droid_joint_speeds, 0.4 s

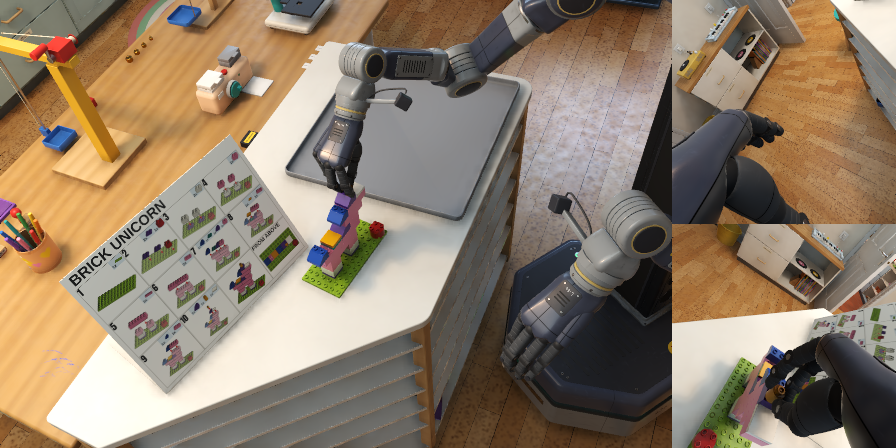R joints 43 46 -40 87 48 -82 -17, 576 -244 184, 5 8 -100, 89 44 8, 0, tips 12 38 123, 30 57 125, 6 49 122, -10 43 56, -22 42 51. L joints 46 52 -52 107 35 -98 26, 516 231 235, 0 0 -100, -100 0 0, 96, tips 15 12 123, 21 -106 124, 4 -106 125, -13 -107 122, -28 -104 102. Torso joints 572. Base. Camera 909 553 1139, -22 -59 -78, -86 49 -14

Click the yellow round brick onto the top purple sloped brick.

[0.00, 0.00, 0.00, 0.01, 0.00, 0.00, 0.00, 0.81, 0.004, -0.025, 0.001, -0.005, 0.027, 0.002, 0.001, 0.037, 0.004, 0.002, -0.006, 0.006, -0.001, -0.003, 0.002, 0.00, 0.00, 0.00, 0.01, 0.00, 0.00, 0.00, 0.00, 0.000, 0.000, 0.000, 0.000, 0.000, 0.000, 0.000, 0.000, 0.000, 0.000, 0.000, 0.000, 0.000, 0.000, 0.000, 0.000, 0.000, 0.000, 0.000]
